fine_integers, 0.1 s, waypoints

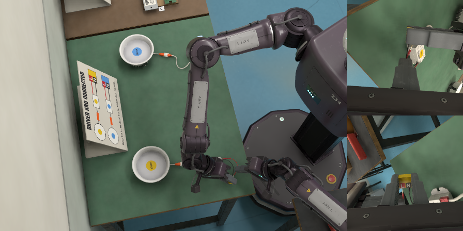R 452 0 44, -43 56 -71, 44 -56 -71, 19. L 404 -15 49, 44 -54 -72, 45 -56 69, 0. Base. Camera 815 228 1735, -19 -30 -93, -82 57 -2
45249,24,4421,-22508,-7771,3164,1872,40385,-1488,4938,22649,7929,3271,0,0,0,0

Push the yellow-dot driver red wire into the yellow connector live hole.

45276,42,4503,-22489,-7774,3171,19,40581,-1525,5072,22490,7706,3205,0,-3,3,5
